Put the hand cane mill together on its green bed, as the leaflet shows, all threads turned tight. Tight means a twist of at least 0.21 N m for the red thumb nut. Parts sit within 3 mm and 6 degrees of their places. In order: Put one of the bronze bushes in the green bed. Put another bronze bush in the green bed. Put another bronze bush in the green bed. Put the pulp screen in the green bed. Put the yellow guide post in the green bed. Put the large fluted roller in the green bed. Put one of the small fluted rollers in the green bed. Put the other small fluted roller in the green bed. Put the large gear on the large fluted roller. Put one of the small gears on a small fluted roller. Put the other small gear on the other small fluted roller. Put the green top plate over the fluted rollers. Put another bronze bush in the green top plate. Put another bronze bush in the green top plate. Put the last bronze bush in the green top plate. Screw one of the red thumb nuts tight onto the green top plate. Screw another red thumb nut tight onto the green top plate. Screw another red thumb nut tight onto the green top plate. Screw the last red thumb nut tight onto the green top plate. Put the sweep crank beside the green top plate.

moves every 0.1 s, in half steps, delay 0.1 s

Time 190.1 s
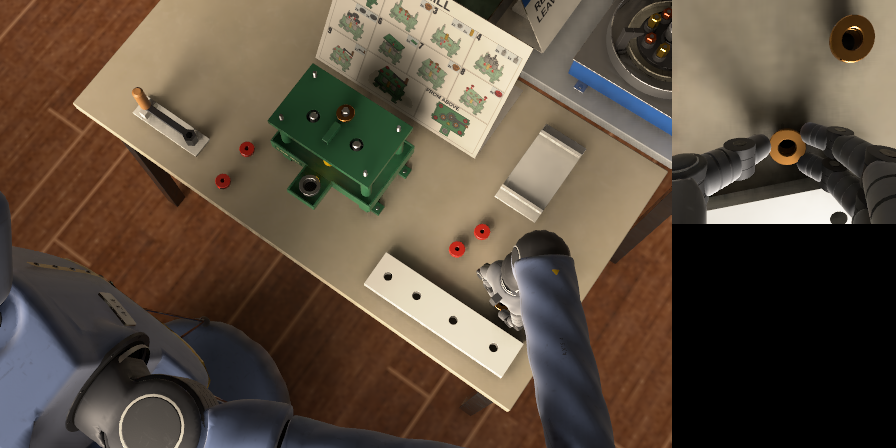C574 R561933333500600500562500422026t500476676i515524678m485524678e563794238

R498494500
R498484500
R496470500
R492450504
R488430510
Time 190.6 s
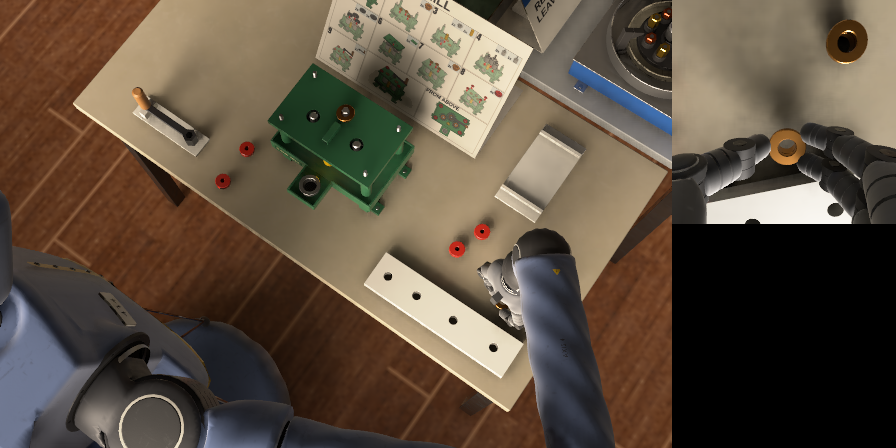C574 R561929333500600500562500421026t500476676i515524678m485524678e563794237

R478414520498504500500
R467406529498508500500e502470516
R455408537498516500500e504468526
R447414545498524500500e505470538
